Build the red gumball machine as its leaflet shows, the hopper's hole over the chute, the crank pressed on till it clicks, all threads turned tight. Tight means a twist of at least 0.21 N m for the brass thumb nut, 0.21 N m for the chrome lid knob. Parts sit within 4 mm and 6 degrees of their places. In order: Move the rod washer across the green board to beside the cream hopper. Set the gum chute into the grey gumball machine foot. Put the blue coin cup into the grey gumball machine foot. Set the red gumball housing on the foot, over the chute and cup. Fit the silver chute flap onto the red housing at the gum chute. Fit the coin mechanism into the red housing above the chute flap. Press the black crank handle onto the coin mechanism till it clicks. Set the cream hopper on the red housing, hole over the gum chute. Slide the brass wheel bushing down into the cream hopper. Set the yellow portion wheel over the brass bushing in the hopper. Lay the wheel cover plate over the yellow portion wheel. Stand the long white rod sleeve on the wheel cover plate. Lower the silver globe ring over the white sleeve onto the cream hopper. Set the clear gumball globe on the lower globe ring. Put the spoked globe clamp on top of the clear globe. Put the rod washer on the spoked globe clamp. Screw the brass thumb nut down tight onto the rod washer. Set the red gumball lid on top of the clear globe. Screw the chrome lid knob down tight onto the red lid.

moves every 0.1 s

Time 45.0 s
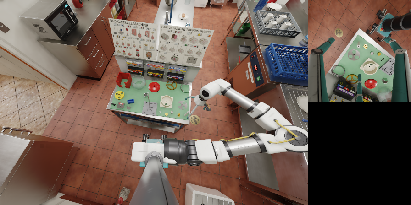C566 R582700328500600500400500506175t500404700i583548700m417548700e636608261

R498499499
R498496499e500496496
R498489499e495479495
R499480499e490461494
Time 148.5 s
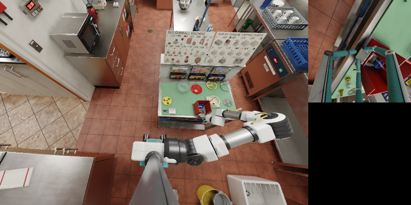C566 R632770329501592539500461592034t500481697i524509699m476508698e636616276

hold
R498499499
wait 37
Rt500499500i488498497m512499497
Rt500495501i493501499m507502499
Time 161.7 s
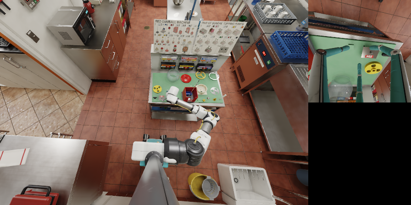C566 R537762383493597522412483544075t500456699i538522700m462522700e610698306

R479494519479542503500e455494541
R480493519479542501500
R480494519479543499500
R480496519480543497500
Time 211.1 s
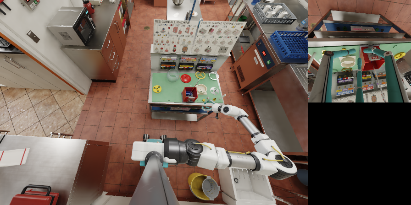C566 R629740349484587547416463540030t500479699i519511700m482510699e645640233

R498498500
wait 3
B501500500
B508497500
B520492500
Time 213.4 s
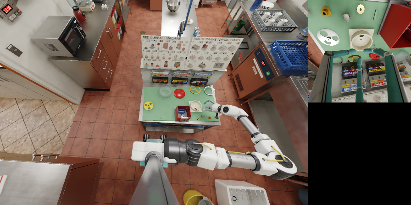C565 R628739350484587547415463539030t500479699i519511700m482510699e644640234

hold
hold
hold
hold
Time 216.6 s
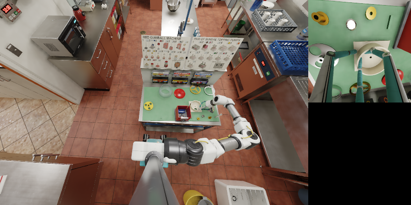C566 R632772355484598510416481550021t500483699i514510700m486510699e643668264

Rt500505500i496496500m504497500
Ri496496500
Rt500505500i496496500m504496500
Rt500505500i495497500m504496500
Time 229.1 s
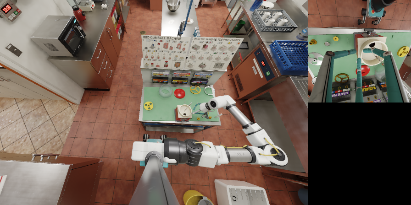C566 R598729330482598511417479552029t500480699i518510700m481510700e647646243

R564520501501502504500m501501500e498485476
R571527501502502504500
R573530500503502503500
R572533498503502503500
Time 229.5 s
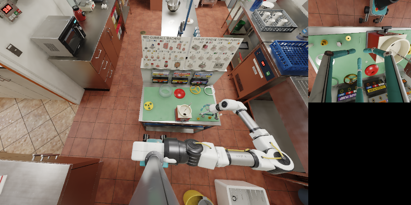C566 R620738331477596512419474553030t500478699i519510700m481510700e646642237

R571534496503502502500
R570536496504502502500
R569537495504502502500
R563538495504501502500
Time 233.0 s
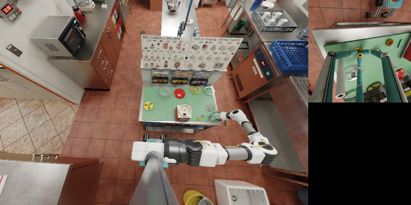C566 R656773329472594520423466554014t500486699i511506700m489506700e646654246

R485452505500497500500
R474443508500495500500
R464437513499494500500t500506498i493496497
R458435515499493500500i492495497m508495497
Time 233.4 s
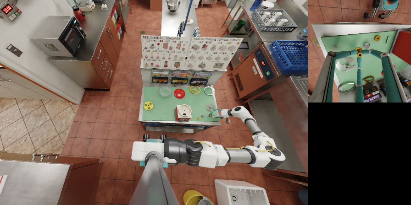C566 R650757332471594519421466551014t500486699i511506700m489506700e646647241

R455433516499493500500t500507497m509494496e500495494
R453433516499494500500t500507498i492495497e499497496
R452433515499495500500
R450435512499496500500
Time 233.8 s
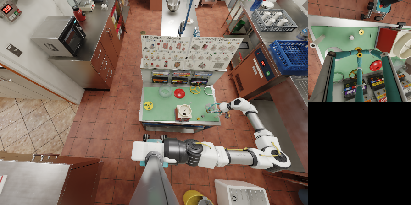C566 R635736337471594516418467546013t500486699i511506700m489506700e645644239

R448436509500498500500
R445438505500500500500
R443440501500502500500
R441441497
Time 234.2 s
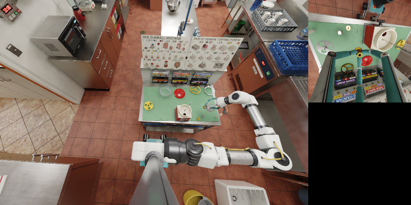C566 R618716340471594516417467545013t500486699i511506700m489506700e645643239

R440442496
R439442494500501501500
R439443494500501501500
R440444493
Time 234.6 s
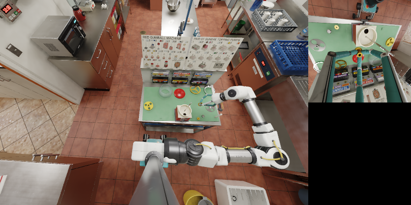C566 R599697339471594517418467547013t500486699i511506700m489506700e646645243

R441445493500501500500
R444449494500501500500e499516542
R456465495
R469482496
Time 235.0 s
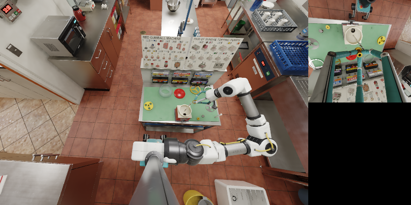C566 R582682337472594517418467547013t500486699i511506700m489506700e646651258

R483494496
R492498497
hold
hold
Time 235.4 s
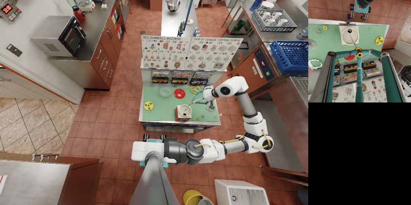C566 R578681336472594517419467548013t500486699i511506700m489506700e646652261

Ri492494497m508494497
hold
R498499500499500499500
R497500501497501497500
R496502502496501495500
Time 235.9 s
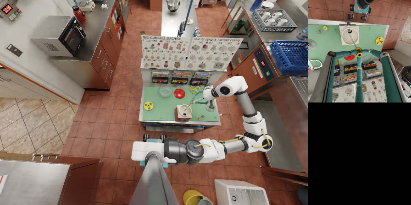C566 R578681336472595516418468548013t500486699i511505700m489506700e645653263

R495503503495501494500
R496503502496501494500
R497504500
R498504499499500498500
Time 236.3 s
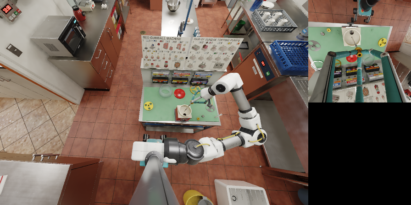C566 R578683337478597512417475550013t500486699i511505700m489506700e644655270

R498505498
R498504498
hold
hold
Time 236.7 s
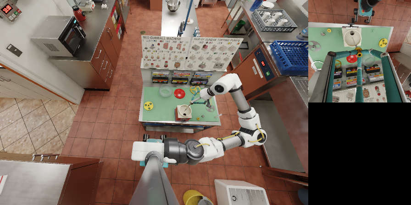C566 R578685337479597511417476550013t500486699i511505700m489506700e644656270

R499499499
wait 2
R498500499
R498504499500500499500
R498517499
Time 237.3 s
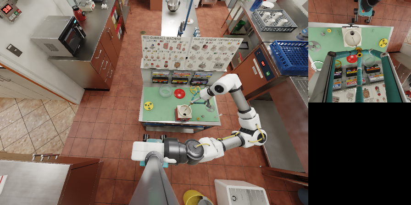C566 R578685337479597511417476550013t500486699i511505700m489506700e644656269

R498530499
R498535499
R498531498
R499520499m507495497
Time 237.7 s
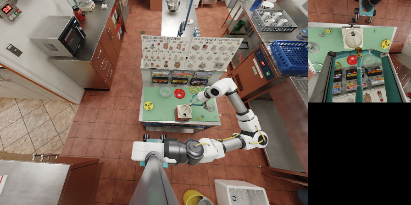C566 R578695337479597511417477550013t500486699i511506700m489506700e645656265

Rt500506498i495496498m504496499
R499503499
hold
Rm505496498
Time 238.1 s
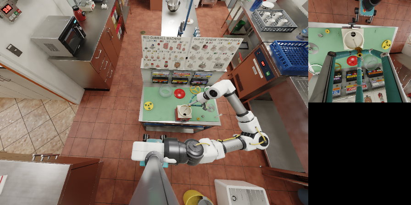C566 R578698337479597511417476550014t500486699i511506700m488506700e645656264

hold
R498499499501500499500
R498501498502500498500
R498503497503501498500
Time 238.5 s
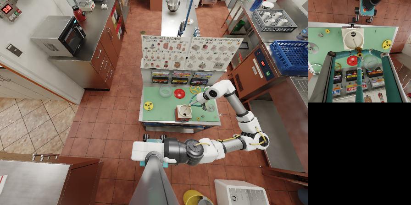C566 R578698337480597512417477550014t500486699i511506700m488506700e645656263

R499505498
R499505498
hold
hold
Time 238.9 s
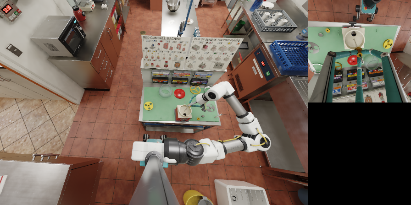C566 R578700337481597514417476550014t500486699i511506700m488506700e646655262

hold
hold
R499506499500499499500
R499516499499499499500
R499532499
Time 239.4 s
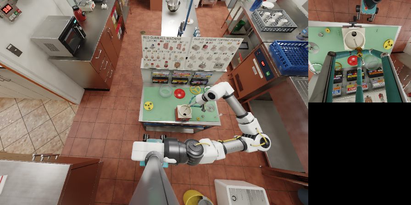C566 R578702337481597514416477550014t500486699i511506700m488506700e646656261

R499544499i494495497m507496497
R499553499i493494497m508495497
R499557499t500506498i492494497
R499558499i491493496m508493496
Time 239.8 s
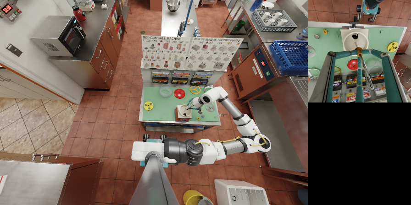C566 R578718337482597513416478550013t500486699i512506700m489506700e646657259

R499557499i491494496m508494497
R499549499
R500540498i491495497m509495496
R498531500
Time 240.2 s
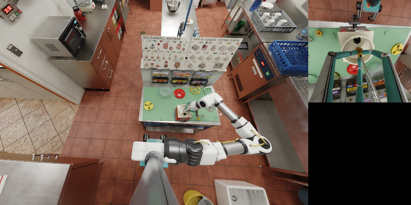C565 R578734338480597515417475549013t500488698i511508699m488508700e646658258

hold
hold
hold
hold
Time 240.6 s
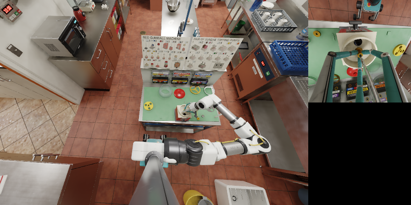C566 R578738337480597515417475549013t500488698i511507700m489508700e645659257

hold
hold
hold
hold
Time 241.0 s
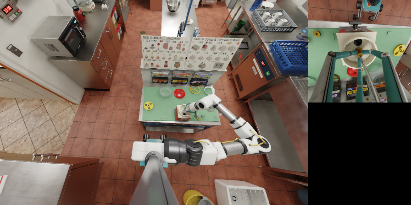C566 R578738337480597515417475549013t500488698i511507700m489508700e645659257

hold
hold
R498499500500500500500
Ri491492496
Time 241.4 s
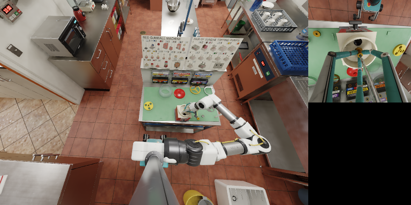C566 R578738337479597516417474549013t500487699i511507700m489507699e646658256

hold
hold
R499498499
R499499499500500500500
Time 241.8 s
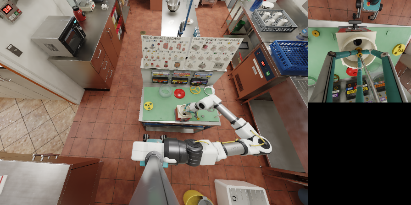C566 R578738337479596516417473549013t500487699i511506699m489507699e646658255

hold
hold
hold
Ri492494497m508494497
Rt500503500i496497499m504497499
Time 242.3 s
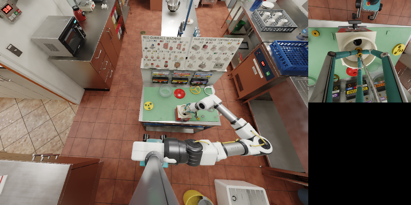C566 R578738337478596516417473549013t500487699i511506699m489507699e646657255

Rt500499500i501500500m500501500
Ri501500500m499501500
Rt500498500i501501500m499501500
Rt500498500i501501500m498501500
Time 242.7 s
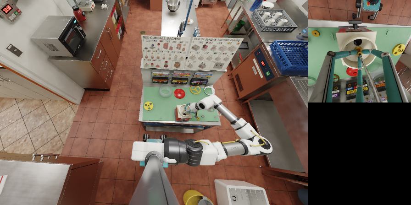C566 R578738337478596516417473549017t500485699i513507700m487508700e646657255

Rt500497500i502502500m497501500
Rt500495500i505503500m495502500
hold
Rm497501500
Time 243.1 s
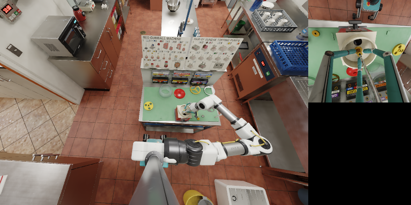C566 R578738337478596516417473549028t500479699i518510700m482510700e646657255

hold
R501487497497500497500
R507470493
R515458488497499497500
R524457481
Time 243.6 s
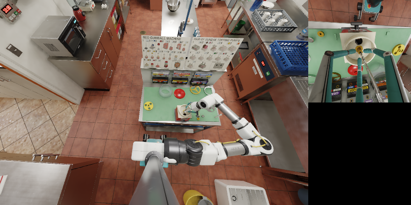C566 R580732335481597514416476549029t500479699i518511700m482511700e646655253

R527457478500497501500
R525456481502493505500
R519447486504486510500
R514435492507479515500
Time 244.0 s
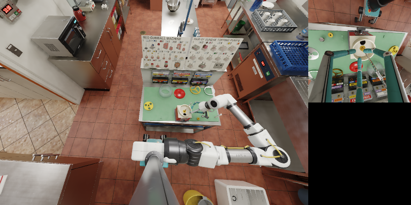C566 R589717329476596514414473543029t500479699i518511700m482510700e646642241

R508425497510473518500t500494501i505503500m495503500e494478467
R503420500514470519500t500489501i509505500m491505500e495489477
R491424505517467516500t500491500e500505493
R476432511521464512500
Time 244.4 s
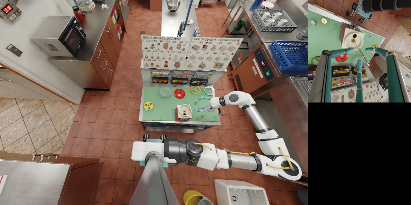C566 R589693329454588515413452511047t500470700i526515700m474515700e644637233

R457448517523462506500
R441464523524461500500
R429480527523462495500
R423492530522464491500
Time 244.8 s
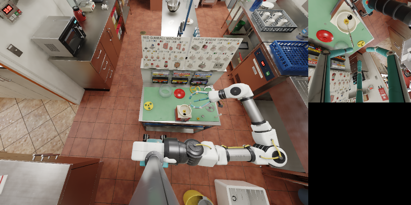C566 R573679336445582515420453462050t500469699i527516700m473515700e646648249

R420501531521466489500
R419506531519467487500
R419509530518468487500
R418510529517468486500
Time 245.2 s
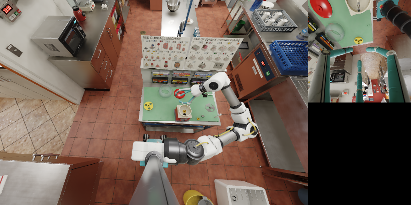C566 R548681346451586513438475426050t500469699i527516700m473515700e638661284

R419511529517468486500e450508586
R419511529516468486500
R420514528515467486500
R420517528514465485500
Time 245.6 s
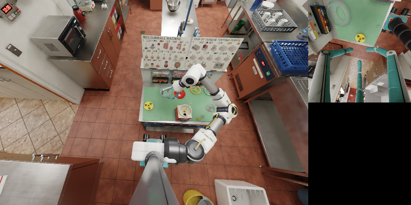C566 R523685355460591512467498406050t500469699i527516700m473515700e620662312

R423525526513462484500
R427533523512460483500
R434542519510459482500
R442551515508458481500
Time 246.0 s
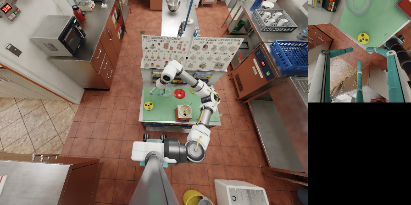C566 R501695363473596509512512401050t500469699i527516700m473515700e596661331

R452560511505458480500
R461568506502458479500
R471574502499459479500
R478578498497460480500
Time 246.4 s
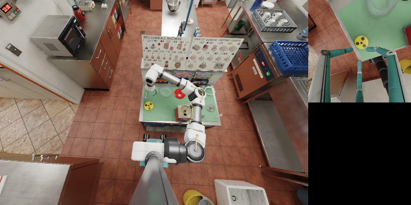C566 R489717366493600503558506419050t500469699i527516700m473515700e576664338

R484581496494461481500
R487582494492462481500
R490581494491464483500
R491578495490467484500
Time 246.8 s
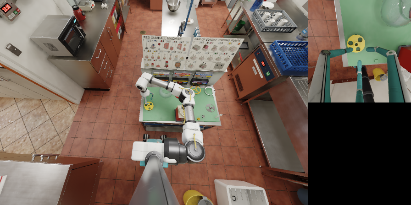C566 R486740365513599497583488446050t500469699i527516700m473515700e560670340

R493572495491474488500
R494564496493482492500
R496547497496490496500
R498527498499495498500
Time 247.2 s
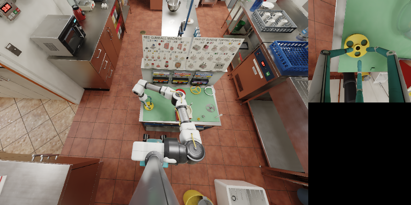C566 R486765363528596492592471475050t500469699i527516700m473515700e548678338

hold
hold
hold
hold
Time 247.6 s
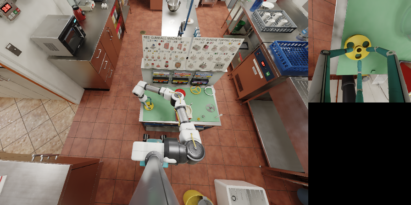C566 R486768363529596493593471476050t500469699i527516700m473515700e547680338

hold
R499500499
R500505501
R500511503
R500517503500501500500
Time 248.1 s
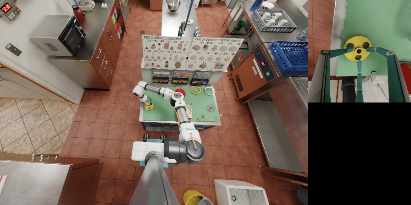C566 R486770364529596493592471476050t500469699i527516700m473515700e546680338

R499519502
R499515500
hold
hold
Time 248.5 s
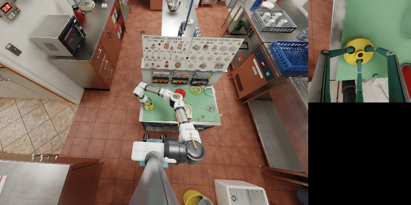C566 R486775364528596493592471475050t500469699i527516700m473515700e545683337

Rt500503500i497498499m503498499
Rt500505500i495497499m505497499
Rt500505500i495497500
Rt500505500i496498500m504498500
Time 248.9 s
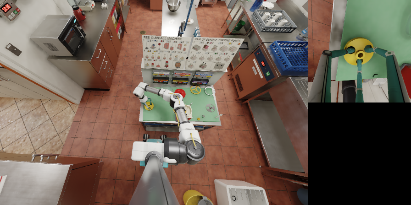C566 R486775364528596493592471475039t500474699i522513699m477513699e545683337

Rt500505500i496498500m504498500
Rt500505500i496498500
Rt500505500i496498500m504498500
Rt500499500i500499500
Rt500502500i498499500m501499500
Rt500507498i492495497m507496498
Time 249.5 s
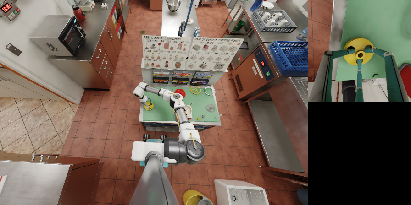C566 R486775364528596493592471475031t500478700i519511700m481511699e545683337

Rt500512496i486492495m511493496
Rm512493496
Rt500510497m512493496
Rm513492496
hold
Rt500509498
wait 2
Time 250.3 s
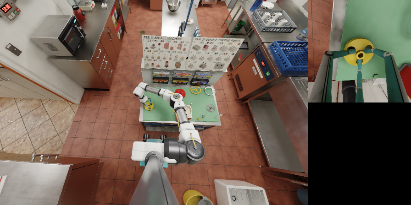C566 R486775364528596493592471475028t500480699i517510699m481511699e545683337

R500485499500498500500
R502469499500495500500
R510451497501485499500
R520440495502474498500
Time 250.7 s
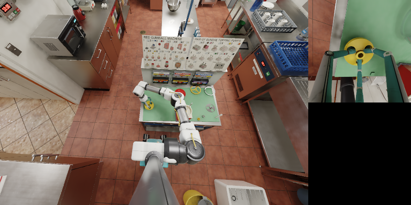C566 R487768364529596494594471480028t500480699i517510699m481511699e548679338

R529433494503464497500t500511497i486493496m514492495e540458510
R534430493503458497500t500512496i484492495m516491494
R537429492504455497500t500513496i484491494m517490493
R539429491504454497500
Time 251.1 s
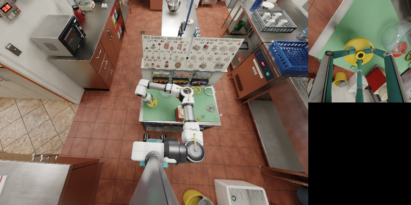C566 R497746364529595512593469520028t500480699i517510699m481511699e563664341

R542429489504455497500
R544430487503456497500i484491494
R547433483502459497500
R549436480502463497500
